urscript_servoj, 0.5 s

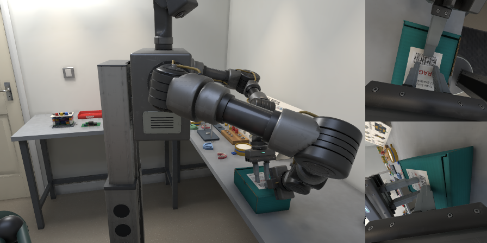R joints 79 37 -124 101 -10 17 -38, 450 -91 86, -12 79 -61, 11 -60 -79, 0. L joints 80 7 -106 101 -53 -17 97, 442 -48 87, 6 -35 -94, -99 -15 0, 30. Torso joints 810. Base. Camera 75 -910 624, 5 95 -32, 100 -5 0
servoj([1.3818, 0.6489, -2.1685, 1.7647, -0.1658, 0.2996, -0.6621]) # right
rq_move(255) # right
servoj([1.3957, 0.1215, -1.8580, 1.7706, -0.9323, -0.3022, 1.6904]) # left
rq_move(185) # left
set_torso([0.810])
set_base([0.000, 0.000, 0.0000])

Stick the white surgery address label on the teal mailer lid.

servoj([1.3933, 0.6582, -2.1710, 1.7730, -0.1773, 0.3000, -0.6580]) # right
servoj([1.3915, 0.2738, -1.8725, 1.9045, -0.9270, -0.3327, 1.6567]) # left
set_base([0.000, 0.000, -0.0002])
